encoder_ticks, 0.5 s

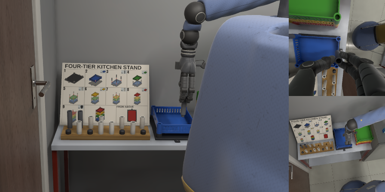R joints 122 38 -118 124 -69 19 17, 620 -163 191, -5 3 -100, -92 40 5, 7, tips 0 -15 175, 15 16 177, -15 14 176. Torso joints 558. Camera -477 667 641, 82 -47 -31, -49 -87 5
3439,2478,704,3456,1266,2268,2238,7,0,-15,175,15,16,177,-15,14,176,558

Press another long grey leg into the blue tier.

3436,2520,685,3493,1261,2246,2225,0,0,11,161,15,-7,167,-15,-5,167,557
